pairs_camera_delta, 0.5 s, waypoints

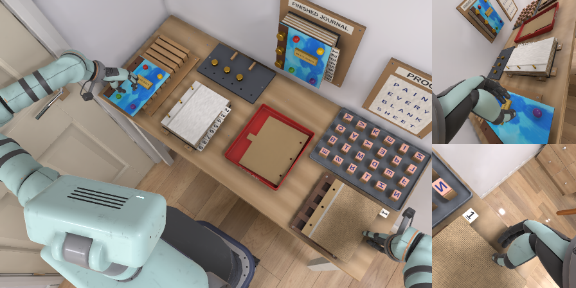R 425 259 927, -46 -11 88, 65 63 42, 21, tips 13 23 104, 20 56 105, 5 56 106. L -287 -181 1092, 12 36 92, -91 41 -4, 21, tips 13 -23 104, 20 -56 105, 5 -56 105. Base. Camera 1029, -12 -36 -92

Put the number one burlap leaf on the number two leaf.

R: position x=-22 y=-16 z=+3 rotation rx=+4.8 ry=-5.9 rz=+1.7 thumb thumb_x=+0 thumb_y=+0 thumb_z=+0 index index_x=+0 index_y=+1 index_z=+0 middle middle_x=+0 middle_y=+0 middle_z=+0 | L: position x=+0 y=+0 z=+0 grip=+1 thumb thumb_x=+0 thumb_y=+0 thumb_z=+0 index index_x=+0 index_y=+0 index_z=+0 middle middle_x=+0 middle_y=-1 middle_z=+0 | base forward=+0 left=+0 turn_left=+0.0
